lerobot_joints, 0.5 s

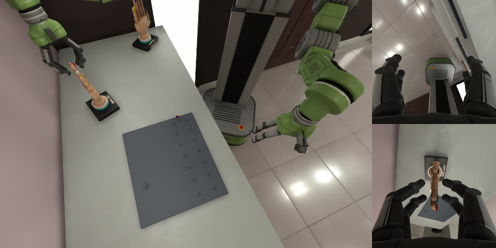R joints 52 62 9 34 140 138 -72, 503 -648 212, 14 17 -98, -87 49 -4, 34, tips 19 -25 147, 18 25 147, -18 25 146, -18 -25 146. L joints -11 16 33 66 117 151 -142, 562 106 101, 0 0 -100, 0 -100 0, 126, tips 18 74 147, 18 -74 147, -18 -74 147, -18 74 147. Torso joints 743. Base. Camera 861 -134 638, -47 -13 -87, -24 97 -1
{"right_j1.pos": 51.8, "right_j2.pos": 62.4, "right_j3.pos": 9.1, "right_j4.pos": 34.3, "right_j5.pos": 140.3, "right_j6.pos": 137.9, "right_j7.pos": -71.6, "right_grip.pos": 27, "right_thumb_x.pos": 18.8, "right_thumb_y.pos": -25.3, "right_thumb_z.pos": 146.7, "right_index_x.pos": 18.4, "right_index_y.pos": 25.0, "right_index_z.pos": 146.8, "right_middle_x.pos": -18.4, "right_middle_y.pos": 25.3, "right_middle_z.pos": 146.5, "right_ring_x.pos": -18.4, "right_ring_y.pos": -24.9, "right_ring_z.pos": 146.4, "left_j1.pos": -10.6, "left_j2.pos": 15.5, "left_j3.pos": 32.5, "left_j4.pos": 66.1, "left_j5.pos": 117.1, "left_j6.pos": 151.3, "left_j7.pos": -142.3, "left_grip.pos": 100, "left_thumb_x.pos": 18.4, "left_thumb_y.pos": 74.0, "left_thumb_z.pos": 146.6, "left_index_x.pos": 18.4, "left_index_y.pos": -74.1, "left_index_z.pos": 146.5, "left_middle_x.pos": -18.4, "left_middle_y.pos": -74.1, "left_middle_z.pos": 146.5, "left_ring_x.pos": -18.4, "left_ring_y.pos": 74.1, "left_ring_z.pos": 146.5, "t1.pos": 743.5, "forward.pos": 0.0, "left.pos": 0.0, "turn_left.pos": 0.0}

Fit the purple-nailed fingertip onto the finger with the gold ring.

{"right_j1.pos": 48.9, "right_j2.pos": 58.0, "right_j3.pos": 17.9, "right_j4.pos": 39.3, "right_j5.pos": 126.4, "right_j6.pos": 155.1, "right_j7.pos": -73.8, "right_grip.pos": 27, "right_thumb_x.pos": 18.8, "right_thumb_y.pos": -24.5, "right_thumb_z.pos": 146.7, "right_index_x.pos": 18.4, "right_index_y.pos": 25.1, "right_index_z.pos": 146.1, "right_middle_x.pos": -18.4, "right_middle_y.pos": 25.1, "right_middle_z.pos": 146.5, "right_ring_x.pos": -18.4, "right_ring_y.pos": -24.8, "right_ring_z.pos": 146.5, "left_j1.pos": -10.6, "left_j2.pos": 15.1, "left_j3.pos": 33.4, "left_j4.pos": 65.1, "left_j5.pos": 118.5, "left_j6.pos": 149.7, "left_j7.pos": -141.0, "left_grip.pos": 100, "left_thumb_x.pos": 18.4, "left_thumb_y.pos": 74.0, "left_thumb_z.pos": 146.6, "left_index_x.pos": 18.4, "left_index_y.pos": -74.1, "left_index_z.pos": 146.5, "left_middle_x.pos": -18.4, "left_middle_y.pos": -74.1, "left_middle_z.pos": 146.5, "left_ring_x.pos": -18.4, "left_ring_y.pos": 74.1, "left_ring_z.pos": 146.5, "t1.pos": 745.8, "forward.pos": -0.1, "left.pos": -0.1, "turn_left.pos": 0.0}
